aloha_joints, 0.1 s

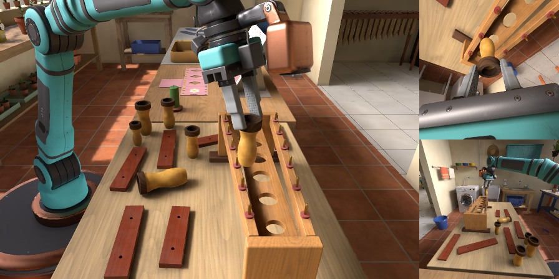R joints 44 20 61 0 79 0, 680 -592 293, 24 -24 -94, 69 72 0, 40. Camera 581 -1049 506, 7 87 -48, 100 -8 0
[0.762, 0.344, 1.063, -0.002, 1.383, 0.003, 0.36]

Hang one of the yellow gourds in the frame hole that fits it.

[0.747, 0.414, 1.008, 0.010, 1.362, -0.006, 0.28]
